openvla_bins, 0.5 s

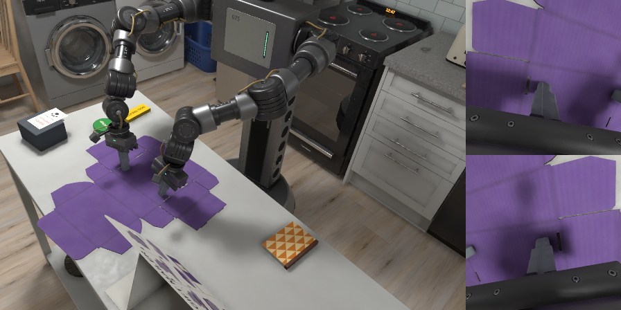R -367 40 1302, 3 90 43, -80 -24 55, 0. L -228 118 1227, -36 68 64, -72 -63 27, 0. Camera 918, 8 -76 -65

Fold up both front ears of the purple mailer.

129 70 159 151 123 138 1 189 104 125 123 144 109 0
